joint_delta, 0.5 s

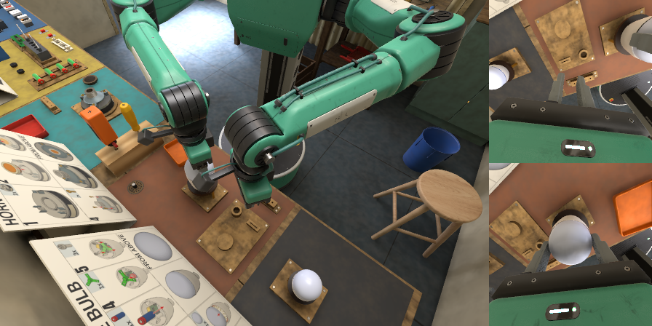R joints 92 3 -92 59 -88 89 -86, 701 44 148, 0 0 -100, -61 -79 0, 72. L joints 104 25 -110 66 107 -82 -10, 742 201 182, 0 0 -100, -73 -69 0, 22. Torso joints 594. Base. Camera 958 278 657, -52 -21 -83, -43 90 3

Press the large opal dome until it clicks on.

R497499498499499498500517 B500500500
